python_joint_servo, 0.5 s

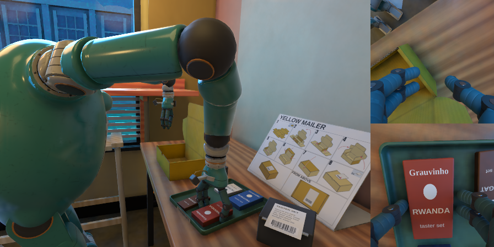R joints 81 86 -106 113 81 -49 -41, 361 -378 20, 1 0 -100, 3 100 0, 67, tips 0 -43 146, 12 42 146, -12 41 146. L joints 93 51 -78 92 92 -84 -81, 503 141 172, 0 1 -100, 78 63 1, 34, tips 0 26 145, 12 -25 146, -12 -25 146. Torso joints 473. Base. Camera -39 -792 401, 56 80 -20, 82 -57 3
right.servo_j([1.411, 1.495, -1.842, 1.980, 1.409, -0.862, -0.711])
right.gripper.move(0.067)
right.move_thumb(0.000, -0.043, 0.146)
right.move_index(0.012, 0.042, 0.146)
right.move_middle(-0.012, 0.041, 0.146)
left.servo_j([1.624, 0.894, -1.361, 1.598, 1.612, -1.461, -1.418])
left.gripper.move(0.034)
left.move_thumb(0.000, 0.026, 0.145)
left.move_index(0.012, -0.025, 0.146)
left.move_middle(-0.012, -0.025, 0.146)
torso.move(0.473)
base.move(0.000, 0.000, 0.000)

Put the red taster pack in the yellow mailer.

right.servo_j([1.410, 1.495, -1.842, 1.980, 1.407, -0.863, -0.710])
right.gripper.move(0.053)
right.move_thumb(0.000, -0.034, 0.145)
right.move_index(0.012, 0.034, 0.146)
right.move_middle(-0.012, 0.033, 0.146)
left.move_middle(-0.012, -0.026, 0.146)
